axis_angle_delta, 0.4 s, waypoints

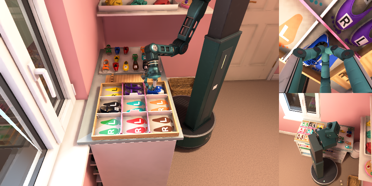R 16 453 45, 0 9 -100, 94 -35 -3, 0, tips 0 -10 151, 5 3 152, -6 3 151. Base. Camera -641 1050 758, 60 -46 -65, -61 -79 -1

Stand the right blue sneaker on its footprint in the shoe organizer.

position: 0.0 -0.1 0.0; gripper: 0.1; thumb: 0.0 -0.1 0.0; index: 0.1 0.0 0.0; middle: -0.1 0.0 0.0
base: 0.0 0.0 0.0
